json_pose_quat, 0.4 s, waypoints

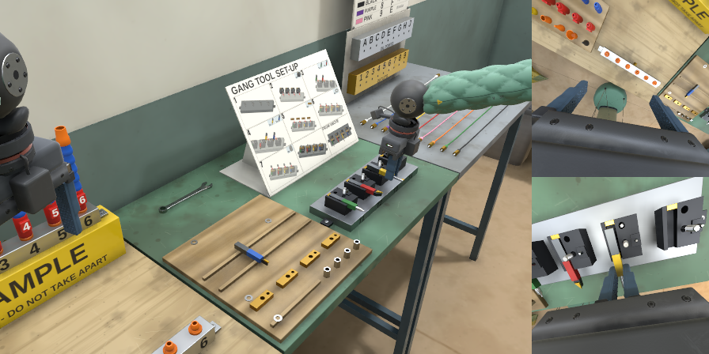R 460 -803 924, 6 -2 -100, -30 -95 0, 11. L 744 5 1207, 0 0 -100, 0 -100 0, 110. Camera 350 268 1559, 33 -78 -53, -92 -40 0
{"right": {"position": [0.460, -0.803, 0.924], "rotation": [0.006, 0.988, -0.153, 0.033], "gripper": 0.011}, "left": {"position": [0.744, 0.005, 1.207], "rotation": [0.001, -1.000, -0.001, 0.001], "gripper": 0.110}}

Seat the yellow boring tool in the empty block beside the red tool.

{"right": {"position": [0.459, -0.804, 0.922], "rotation": [0.005, 0.988, -0.154, 0.032], "gripper": 0.007}, "left": {"position": [0.743, 0.005, 1.207], "rotation": [0.001, -1.000, -0.001, 0.000]}}
